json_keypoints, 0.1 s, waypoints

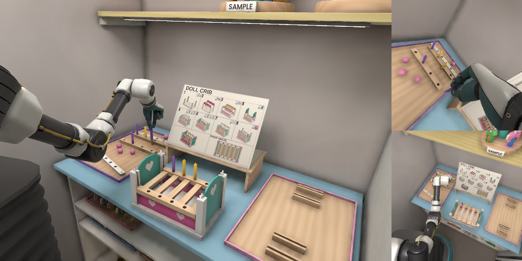R 668 -200 177, 2 1 -100, 100 7 2, 2, tips 15 38 125, 24 54 126, 6 58 126, -9 41 61, -21 40 55. Base. Camera -276 -618 601, 90 20 -40, 23 -97 3
{"arm": {"points": [665.6, -201.1, 296.7, 656.8, -200.8, 176.5, 679.1, -199.2, 176.9], "thumb": [14.6, 38.2, 124.9], "index": [24.2, 53.6, 126.1], "middle": [6.3, 57.5, 125.7], "ring": [-9.4, 40.8, 61.0], "little": [-21.4, 40.1, 55.0]}, "base": [0.0, 0.0, 0.000]}

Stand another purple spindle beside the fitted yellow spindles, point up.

{"arm": {"points": [627.1, -263.5, 336.6, 621.0, -259.5, 216.4, 640.9, -261.0, 217.0], "thumb": [15.6, 45.7, 122.6], "index": [23.1, 49.5, 124.7], "middle": [6.1, 54.9, 124.1], "ring": [-9.5, 41.0, 60.9], "little": [-21.2, 40.1, 54.9]}}
